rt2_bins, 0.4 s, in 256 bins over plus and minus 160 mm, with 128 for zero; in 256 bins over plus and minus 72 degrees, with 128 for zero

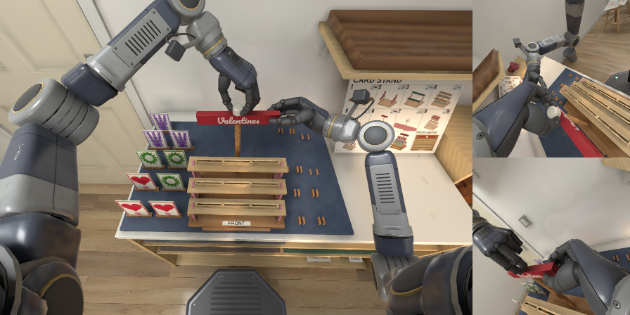R 507 -98 307, -2 97 -26, 100 2 -1, 18, tips 15 31 124, 21 63 126, 4 64 125, -12 64 122, -27 66 109. L 506 -3 338, 0 1 -100, 32 95 1, 20, tips 17 -29 124, 24 -63 125, 6 -65 125, -10 -41 57, -22 -42 51. Base. Head 0 54. Camera 105 0 681, 58 0 -81, 0 -100 0

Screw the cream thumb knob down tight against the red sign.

0 128 127 128 128 128 128 208 128 128 128 128 128 128 128 128 128 128 128 128 128 128 128 128 127 128 128 128 87 191 130 141 131 129 120 130 128 120 131 128 128 128 128 129 128 128 128 128 128 128
